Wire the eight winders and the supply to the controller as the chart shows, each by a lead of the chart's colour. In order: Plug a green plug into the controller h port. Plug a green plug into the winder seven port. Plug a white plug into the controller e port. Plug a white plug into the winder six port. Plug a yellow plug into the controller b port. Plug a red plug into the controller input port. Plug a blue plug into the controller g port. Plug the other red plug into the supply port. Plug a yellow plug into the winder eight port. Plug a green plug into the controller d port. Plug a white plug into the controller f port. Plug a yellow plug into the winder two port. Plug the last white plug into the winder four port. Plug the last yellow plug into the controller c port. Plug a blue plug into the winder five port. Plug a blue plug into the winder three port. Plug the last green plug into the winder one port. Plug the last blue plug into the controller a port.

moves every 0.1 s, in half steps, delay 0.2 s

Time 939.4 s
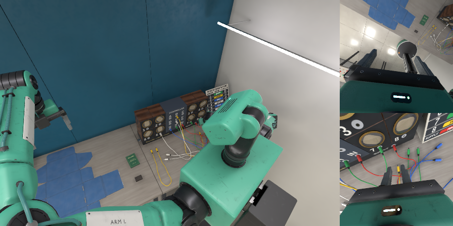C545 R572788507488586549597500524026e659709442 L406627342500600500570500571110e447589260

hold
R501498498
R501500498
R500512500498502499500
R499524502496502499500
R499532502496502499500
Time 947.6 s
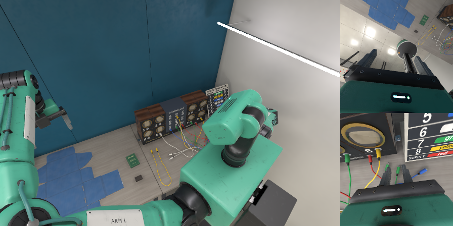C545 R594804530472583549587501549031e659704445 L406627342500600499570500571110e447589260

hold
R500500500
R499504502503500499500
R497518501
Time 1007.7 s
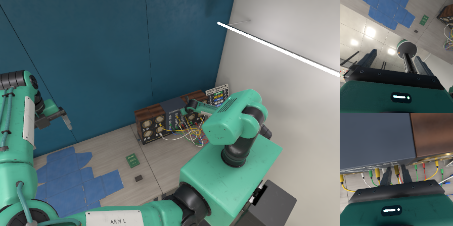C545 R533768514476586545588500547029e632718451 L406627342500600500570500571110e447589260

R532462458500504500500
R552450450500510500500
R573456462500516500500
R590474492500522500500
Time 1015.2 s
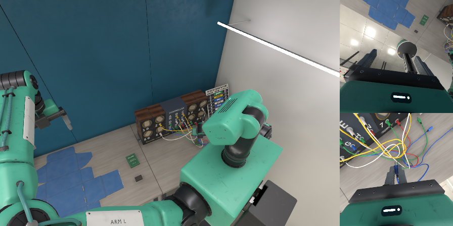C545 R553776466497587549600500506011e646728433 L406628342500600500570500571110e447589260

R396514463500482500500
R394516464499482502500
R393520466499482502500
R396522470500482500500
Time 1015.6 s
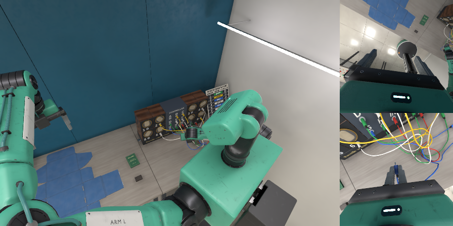C545 R531779458491587549598500519011e627738432 L406627342500600500570500571110e447589260

R397528474500484500500e407522493
R398532477501484503500e410516491
R398538483499484502500e412512490
R398542487499484502500e412508486
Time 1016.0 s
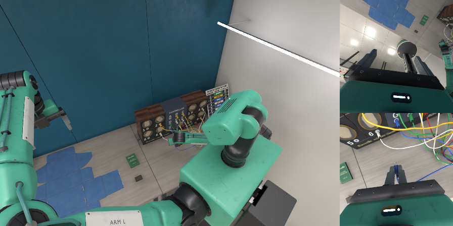C545 R509784453485587548595499530011e608743430 L406628342500600500570500571110e447589260

R400544494499486502500e412504486
R404546502499488502500e411498488
R411546524499490502500e415490493
R420542546499490502500e421482502
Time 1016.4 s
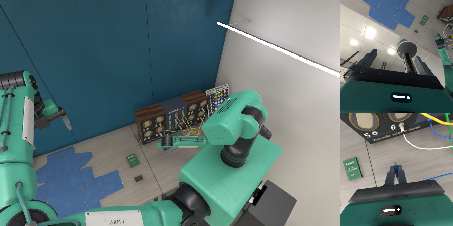C545 R487793451480587546591500540011e589744427 L406628342500600500570500571110e447589260

R439532563499492502500e435478511
R454520571499494502500
R470508560
R483502541
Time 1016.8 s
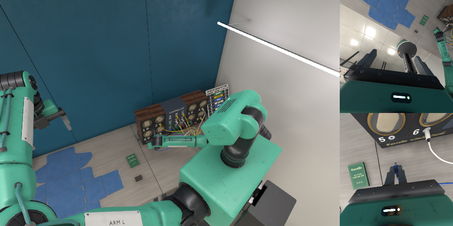C545 R471801461477587544589500546011e575740429 L406628342500600500570500571110e447589260

R495500520
hold
hold
hold
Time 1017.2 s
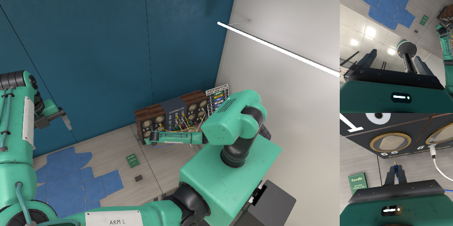C545 R468802468476587544588500547011e572738430 L406628342500600500570500571110e447589259

hold
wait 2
R504500499
hold
R504498501
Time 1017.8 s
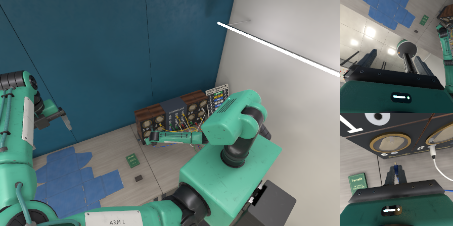C545 R468803468476587544588500547011e572739430 L406628342500600500570500571110e447589260

hold
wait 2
R495500513502500501500
R489502526
R486500529
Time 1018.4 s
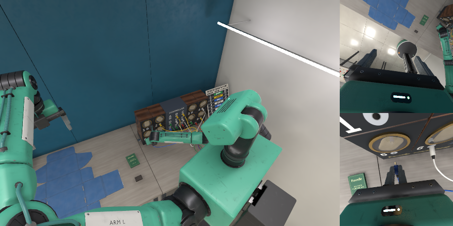C545 R468803469476587544588500547011e572738430 L406628342500600500570500571110e447589260

R489498524
R493498519
R495498513
R495496513
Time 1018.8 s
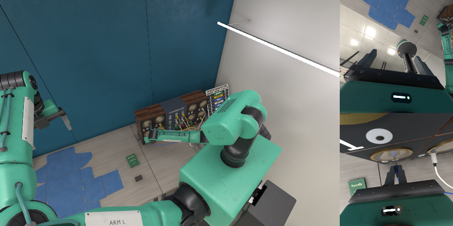C545 R465803474476586544588500547011e568736431 L406628342500600500570500571110e447589260

R495498515
R493498519
R491498518
R491498518
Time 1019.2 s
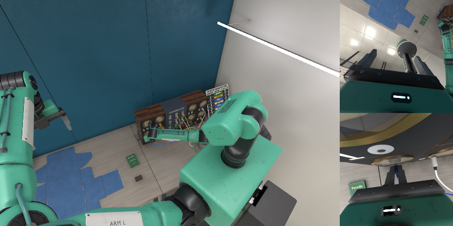C545 R464803476477587544588500547011e566735431 L406627341500600500570500571110e447589260

hold
R499498508
R501498504
R502498501
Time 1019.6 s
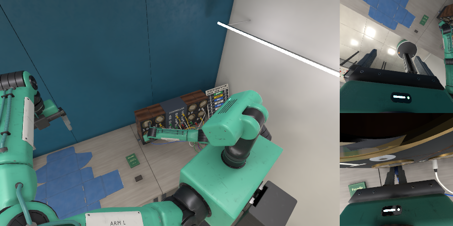C545 R464803477477587544588500547011e565735431 L406627342500600500570500571110e447589260

R505498498
hold
hold
hold
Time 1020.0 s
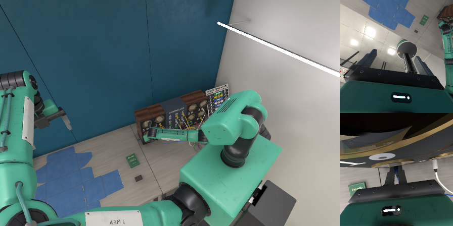C545 R464803477476586544588500547011e566735431 L406628342500600500570500571110e447589260

R503496497500500500520
hold
hold
hold
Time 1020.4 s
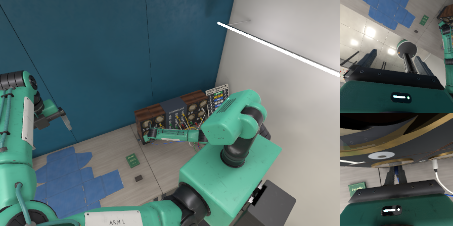C545 R464803476476586545588500547031e566735431 L406628342500600500570500571110e447589259

R506488496
R512466485
R518440474500502500500e528500516
R523418464500504500500
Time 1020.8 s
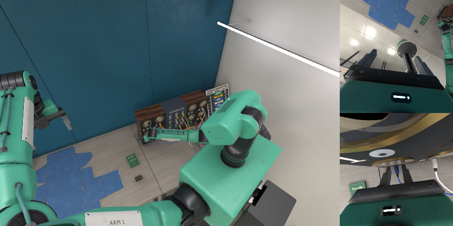C545 R464802476476586545588500547031e568736431 L406628342500600500570500571110e447589260

R527406459500508500500
R529402455500512500500
R529402455500514500500
R530402458500514500500e504496506
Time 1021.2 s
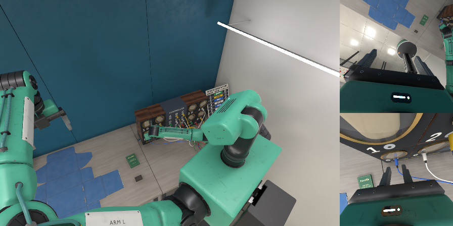C545 R469785468478586546590500544031e575737434 L406627342500600500570500571110e447589259

R543410469500516500500e511494510
R563420484500516500500
R583442504498518499500
R598470528499518497500
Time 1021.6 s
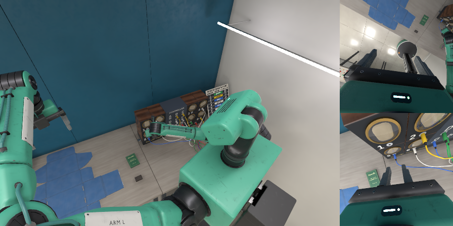C545 R476766460482586548594501534031e579736436 L406628342500600500570500571110e447589260

R605492544501520498500
R605502550500520500500e579500517
R603502549500520500500e579496517
R603500549500522500500e578492513
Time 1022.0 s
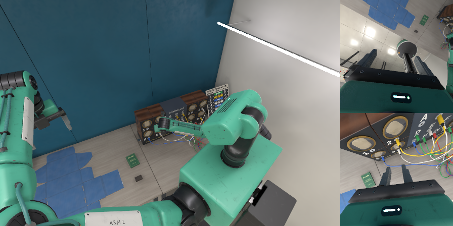C545 R495760466489586549598501522031e594737438 L406627342500600500570500571110e447589260

R604500548498522499500e578490508
R602502547500522500500e576488508
R603502549501522498500
R603502549501522498500
